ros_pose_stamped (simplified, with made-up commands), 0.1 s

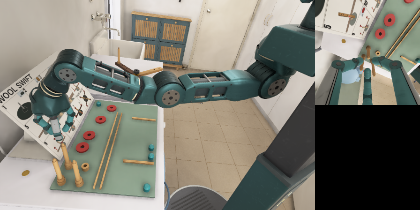R 274 638 184, 0 1 -100, -53 -85 -1, 25, tips 0 -21 152, 18 11 152, -18 10 152. Base. Camera -214 607 621, 68 -45 -58, -47 -87 12
pose: {position: {x: 0.2738, y: 0.6384, z: 0.1838}, orientation: {x: -0.962, y: 0.274, z: 0.001, w: 0.007}}
gripper: {position: 0.0253}
thumb: {thumb_x: 0.0000, thumb_y: -0.0207, thumb_z: 0.1519}
index: {index_x: 0.0184, index_y: 0.0106, index_z: 0.1522}
middle: {middle_x: -0.0181, middle_y: 0.0105, middle_z: 0.1522}
base: {forward: 0.0000, left: 0.0000, turn_left: 0.000}

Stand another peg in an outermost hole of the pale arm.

pose: {position: {x: 0.2681, y: 0.6366, z: 0.1676}, orientation: {x: -0.965, y: 0.263, z: 0.002, w: 0.002}}
gripper: {position: 0.0258}
thumb: {thumb_x: 0.0000, thumb_y: -0.0199, thumb_z: 0.1517}
index: {index_x: 0.0182, index_y: 0.0103, index_z: 0.1521}
middle: {middle_x: -0.0188, middle_y: 0.0107, middle_z: 0.1521}
